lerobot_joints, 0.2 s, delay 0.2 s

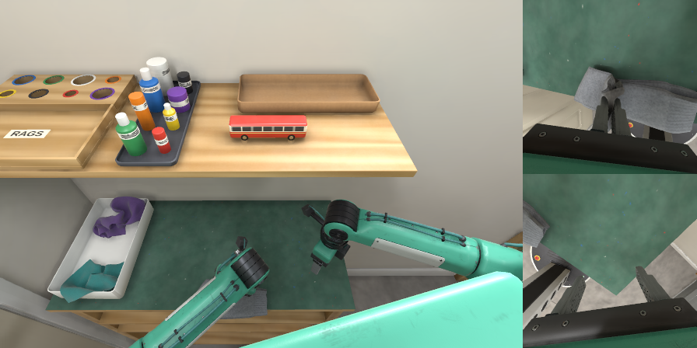R joints 16 53 -49 123 45 -88 19, 378 -267 988, 0 1 -100, 59 -81 -1, 80. L joints 15 7 -63 97 -2 -112 36, 386 26 914, 15 36 -92, -36 -85 -39, 6. Torso joints 901. Base. Camera 130 -22 1690, 64 -16 -75, -24 -97 0
{"right_j1.pos": 15.5, "right_j2.pos": 53.3, "right_j3.pos": -49.3, "right_j4.pos": 123.1, "right_j5.pos": 45.0, "right_j6.pos": -87.7, "right_j7.pos": 18.8, "right_grip.pos": 72, "left_j1.pos": 15.2, "left_j2.pos": 6.9, "left_j3.pos": -62.5, "left_j4.pos": 96.5, "left_j5.pos": -1.7, "left_j6.pos": -111.9, "left_j7.pos": 36.0, "left_grip.pos": 6, "t1.pos": 900.9, "forward.pos": 0.0, "left.pos": 0.0, "turn_left.pos": 0.0}

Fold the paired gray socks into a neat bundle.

{"right_j1.pos": 15.6, "right_j2.pos": 53.2, "right_j3.pos": -49.4, "right_j4.pos": 123.0, "right_j5.pos": 45.0, "right_j6.pos": -87.8, "right_j7.pos": 18.8, "right_grip.pos": 72, "left_j1.pos": 12.1, "left_j2.pos": 1.1, "left_j3.pos": -63.1, "left_j4.pos": 87.9, "left_j5.pos": -6.6, "left_j6.pos": -111.3, "left_j7.pos": 45.0, "left_grip.pos": 4, "t1.pos": 900.9, "forward.pos": 0.0, "left.pos": -0.1, "turn_left.pos": 0.0}
